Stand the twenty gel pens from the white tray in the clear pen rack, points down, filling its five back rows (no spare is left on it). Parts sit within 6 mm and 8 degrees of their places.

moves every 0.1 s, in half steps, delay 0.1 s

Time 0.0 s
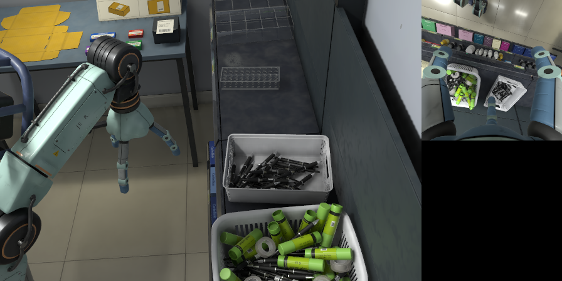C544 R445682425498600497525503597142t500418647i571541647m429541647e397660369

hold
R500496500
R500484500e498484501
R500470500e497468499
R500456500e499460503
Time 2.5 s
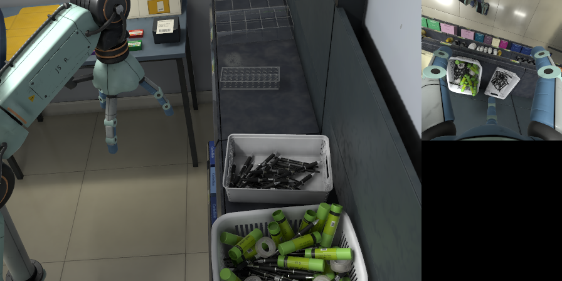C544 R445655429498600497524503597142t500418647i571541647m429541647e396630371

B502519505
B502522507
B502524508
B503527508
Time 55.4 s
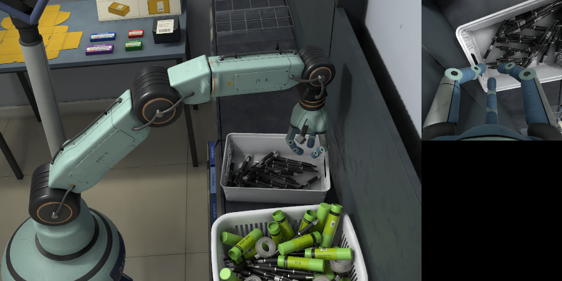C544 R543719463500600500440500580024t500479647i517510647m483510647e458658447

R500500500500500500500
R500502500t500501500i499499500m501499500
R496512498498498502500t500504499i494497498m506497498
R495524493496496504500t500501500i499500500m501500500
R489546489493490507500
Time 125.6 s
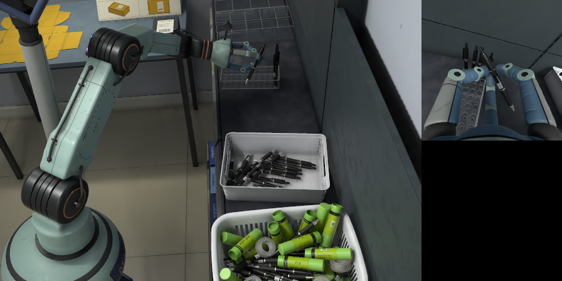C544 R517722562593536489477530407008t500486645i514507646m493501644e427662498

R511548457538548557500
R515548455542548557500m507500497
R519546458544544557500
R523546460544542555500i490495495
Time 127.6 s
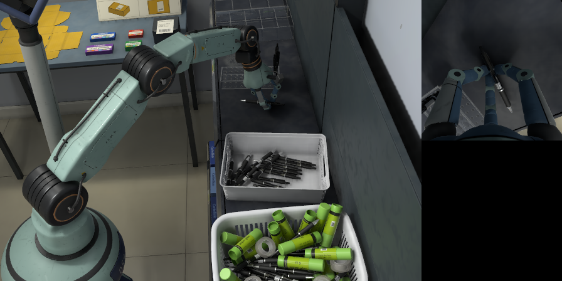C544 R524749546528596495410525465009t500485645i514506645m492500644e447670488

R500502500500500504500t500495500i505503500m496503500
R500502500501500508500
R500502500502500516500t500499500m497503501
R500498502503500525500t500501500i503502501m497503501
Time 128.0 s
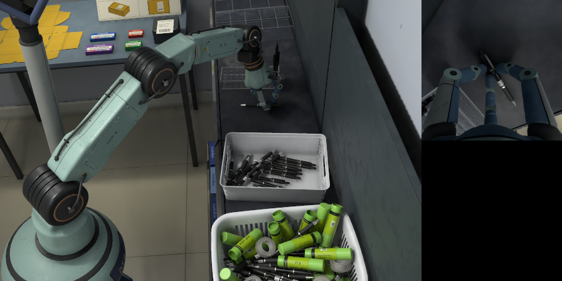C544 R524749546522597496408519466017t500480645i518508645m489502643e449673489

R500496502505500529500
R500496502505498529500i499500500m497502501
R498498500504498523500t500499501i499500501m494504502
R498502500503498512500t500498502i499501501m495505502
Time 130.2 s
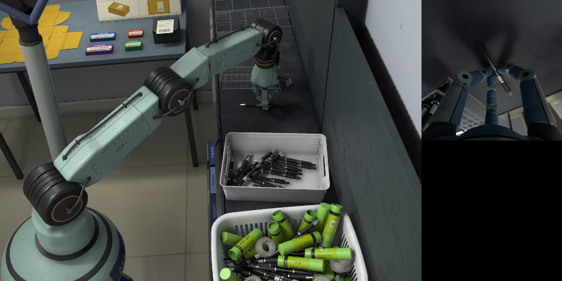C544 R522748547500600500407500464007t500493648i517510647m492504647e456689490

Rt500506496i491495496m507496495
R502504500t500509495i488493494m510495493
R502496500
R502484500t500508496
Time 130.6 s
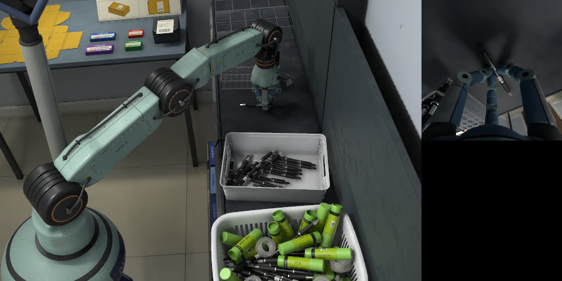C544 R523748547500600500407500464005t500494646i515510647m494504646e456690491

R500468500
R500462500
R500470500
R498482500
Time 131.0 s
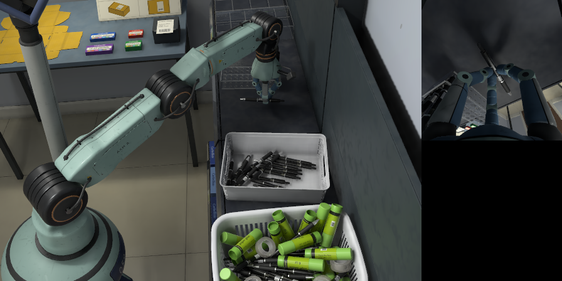C544 R523741547500600500407500464005t500494646i515510647m494504646e457693492

hold
hold
hold
hold
R500490504495504493500
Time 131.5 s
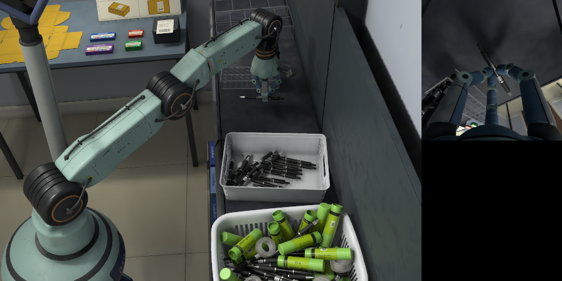C544 R522740547500600500407500464005t500494646i515510647m494504646e457693492

R497478510490508485500
R494462521483512470500
R491448527477518455500
R488436533473520439500
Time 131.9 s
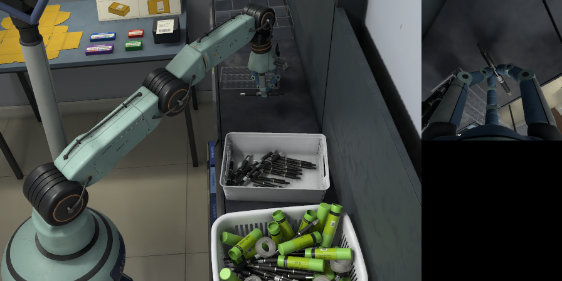C544 R522734549516598490405512470005t500494646i515510647m494504646e450687497

R490430539474516429500
R489432543476510423500
R489440543479504421500
R489450543481494421500
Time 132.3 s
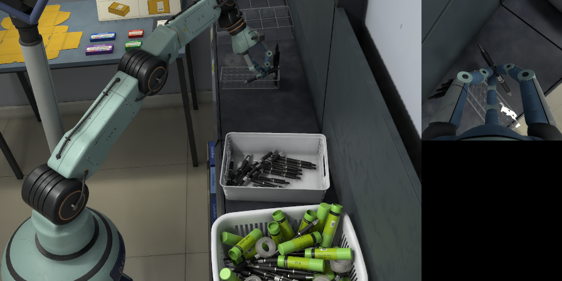C544 R521720556559574469420554475005t500494646i515510647m494504646e435678504

R491458543484482424500
R491470543486470428500
R491480543489460432500
R493494547493448441500
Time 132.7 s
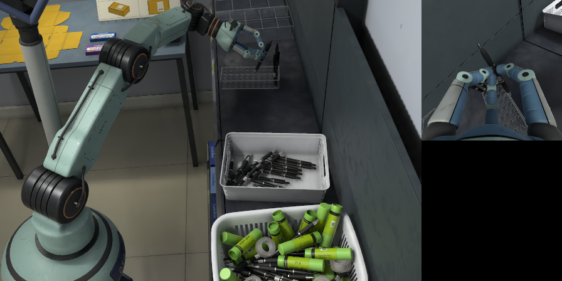C544 R521710565593527475464583458005t500494646i515510647m494504646e427671505

R493506547495440451500
R489520541498440466500
R488528533500444478500
R489526525501458488500
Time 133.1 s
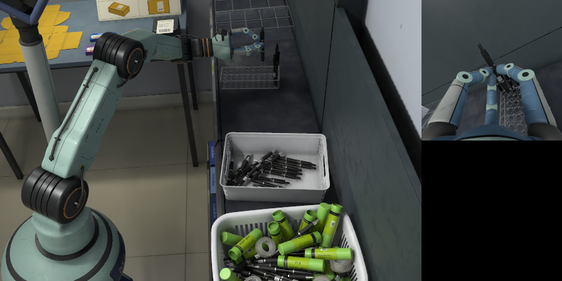C544 R519711576599495516512586451005t500494646i515510647m494504646e429666500

R494518513500472496500
R497508506
R500502500500496500500
hold
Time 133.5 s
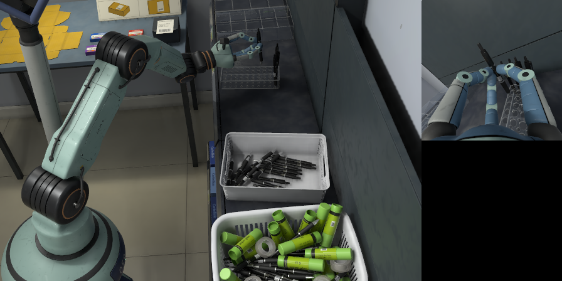C544 R517714579594491533524586454005t500494646i515510647m494504646e430665498

R502500500
R502500500
R508504501500500498500
R514508504
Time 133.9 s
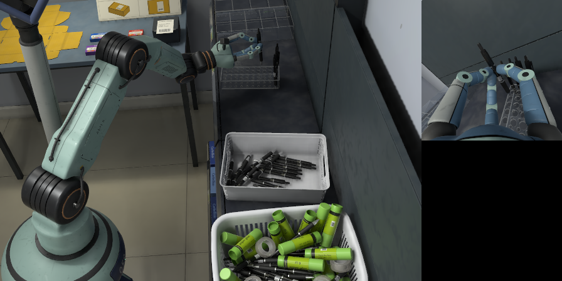C544 R518715580594491533524586455005t500494646i515510647m494504646e431665499

R523514507500502496500
R529518509501502494500
R525526509
R515528506500500498500
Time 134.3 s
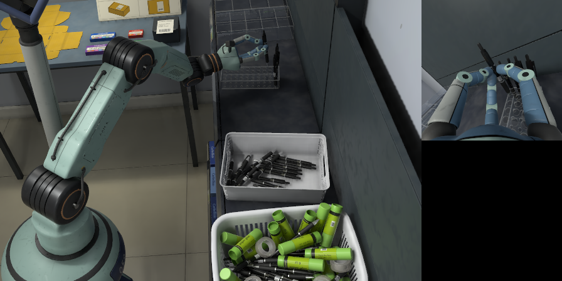C544 R524719581594488532526585454005t500494646i515510647m494504646e434672501

R508528503
R504528500
R504524500500500504500
R504520500497500508500
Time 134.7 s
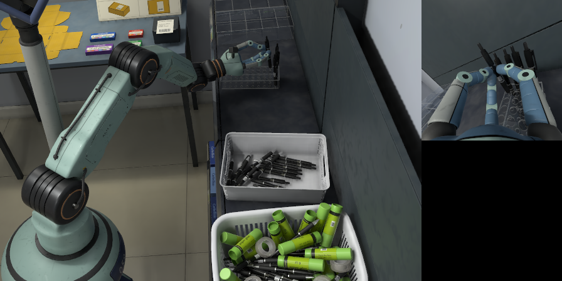C544 R525725582594489532526585454005t500494646i515510647m494504646e435676503

R504516502497500508500
R504514502497500508500
R504510502497500506500
R502506500500500504500
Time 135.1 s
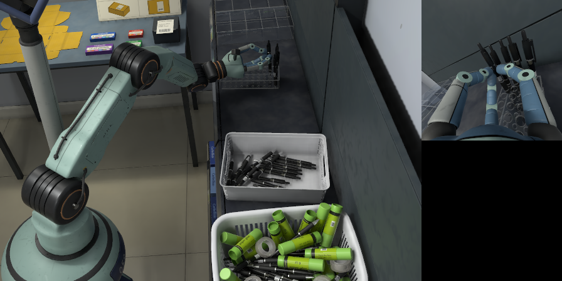C544 R526728582595494532521585453005t500494646i515510647m494504646e435676503

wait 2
R500500500
hold
Rt500507496m508495495
R500498500t500502498i493495497m504498497
R500496500t500493499i499498498m495503499
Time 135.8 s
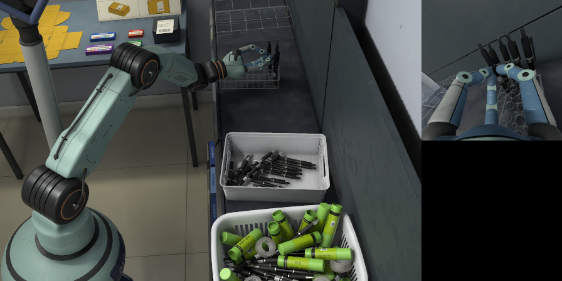C544 R526728582595495532521586453005t500494646i515510647m494504646e435676503

R500496500t500486500i502501500m489506500
R500496500t500486501i503501500m489507501
R500496500t500491501
hold
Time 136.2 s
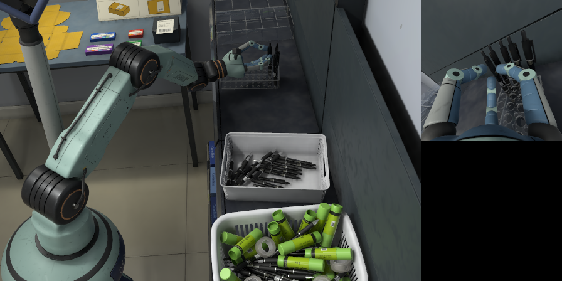C544 R526727582595495532521586453023t500479647i517510646m484509646e435675502

R500498500m497502501
hold
R500498500
Rm501500500
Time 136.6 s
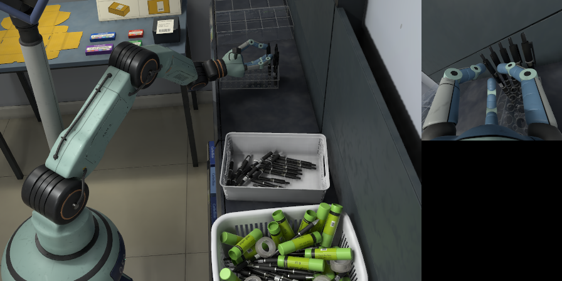C544 R526727582595495532520586453026t500479647i518510646m481511647e435675502

R496498500m501500500
R488498497
R477498489500502502500
R468494478500506504500
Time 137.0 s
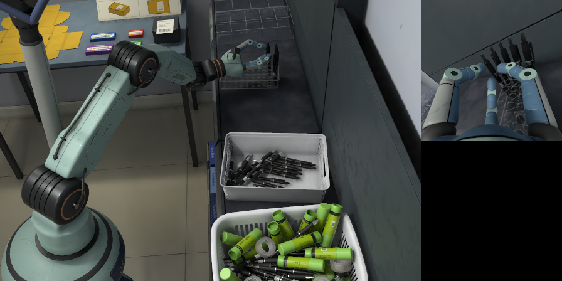C544 R523726581595496532520586453025t500479647i518510646m482511647e434673502

R465488456499514508500
R465486432498524516500
R472482404499538526500
R481484383500550536500
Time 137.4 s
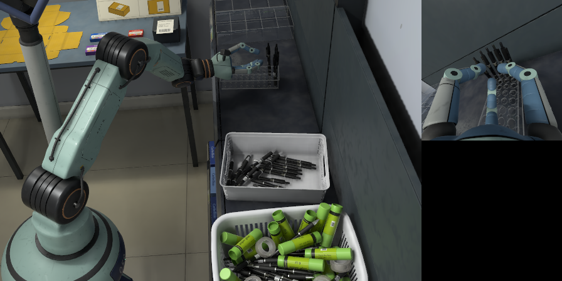C544 R516724566599507515501587450025t500479647i518510646m482511647e428662497

R486486370501556542500
R489488366507558549500
R489488366512558552500
R489490366518558554500
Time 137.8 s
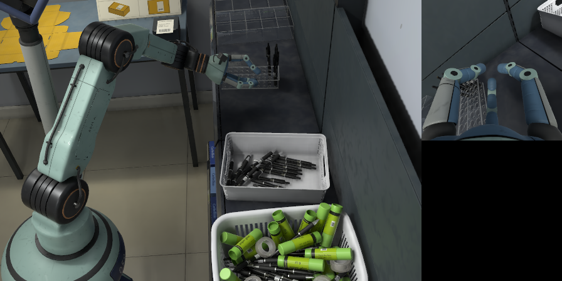C544 R512722537589540478454581464025t500479647i518510646m482511647e425649486

R489490364526556557500
R489490366532556558500
R489490368536556556500
R489490368540556555500
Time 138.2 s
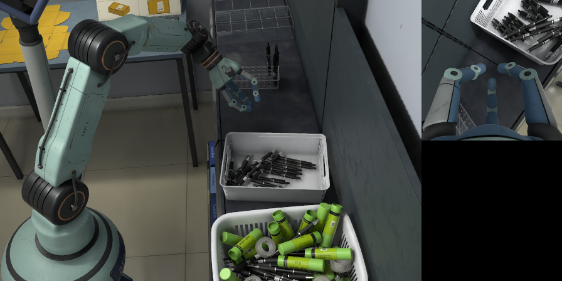C544 R508722508551577463418557507025t500479647i518510646m482511647e426640469

R489490366545556551500
R488490370549554546500
R491488384548550538500
R493488405543544529500
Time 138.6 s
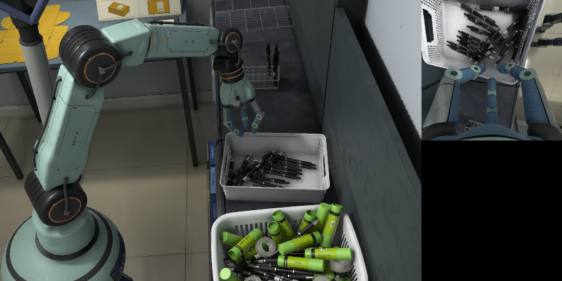C544 R504721482511598483417518553025t500479647i518510646m482511647e425634450

R495492433532532518500
R497494457521520510500
R498496480509510505500
hold
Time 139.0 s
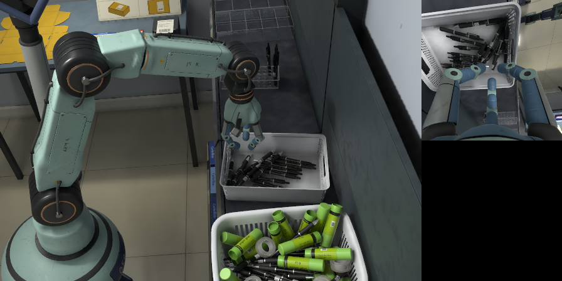C544 R503719472500600501427500568025t500479647i518510646m482511647e424632444

hold
R502512500500500498500t500501500i499500500m501499500
R502528498502502496500t500504499i495497498m506496498
R504548496507502495500t500501500i499500500m501499500
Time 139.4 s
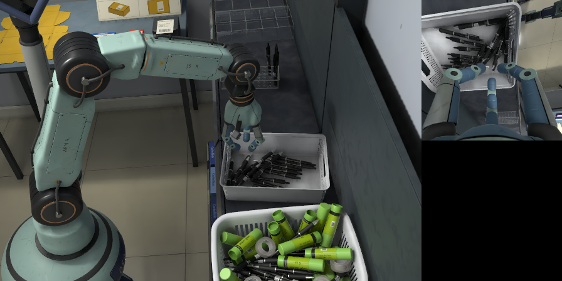C544 R503722472502600501427500569023t500480646i517510646m483510647e424632444

R504564496511500491500t500503499i496498499m505497498
R505572494511502491500t500499501i501501501m498501501
R505572494507502491500
R502562496505502494500i502501501
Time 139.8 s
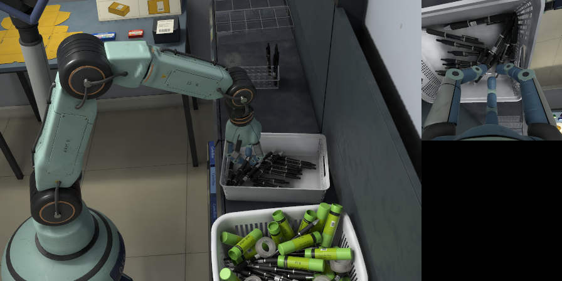C544 R504737471508599508428500569020t500481647i515509646m485509646e427633443

R500548498502500496500
R500534500
R500522500
R500514500
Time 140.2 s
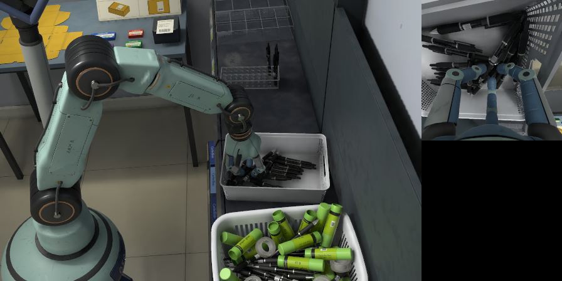C544 R505745471509599509428501569022t500480647i516510647m484509646e430635444

R500510500m499500500
hold
Rm498501501
Rt500499500
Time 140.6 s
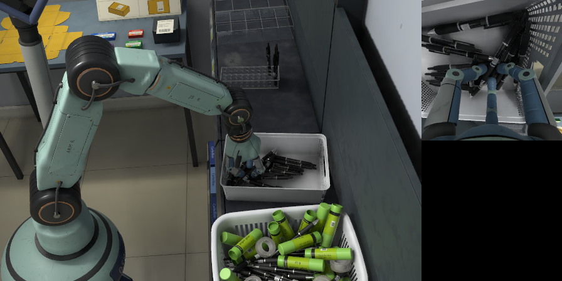C544 R505745471510599509428501569021t500481647i517509647m485509645e430635444

Rt500499500m497501502
Rt500503500i497498500m500500502
Rt500504500i495498500m502499501
Rt500504500i499500500
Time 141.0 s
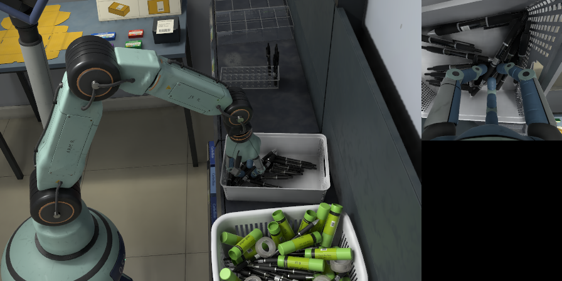C544 R505745471510599509428501569018t500483646i516508647m485508646e429635444

Rt500505500m503499501
Rt500499500m502499501
hold
Rm502498501
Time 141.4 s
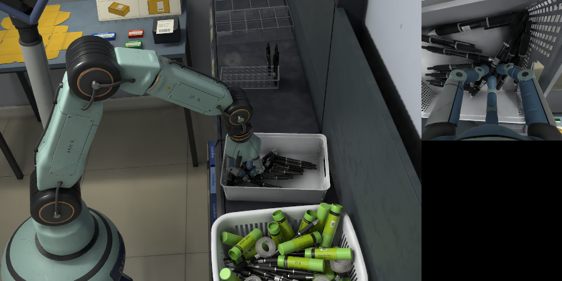C544 R505745471510599509428501569015t500484647i516508647m488507645e430635444

hold
Rm502499501
Rm502499502
hold
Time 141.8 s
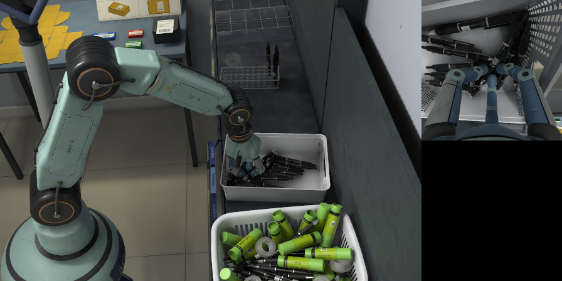C544 R505745471510599509428501569013t500484646i516509647m492505645e430635444

Rm501498502
Rm501498501
Rm502498501
Rt500502499i497499499m500499500
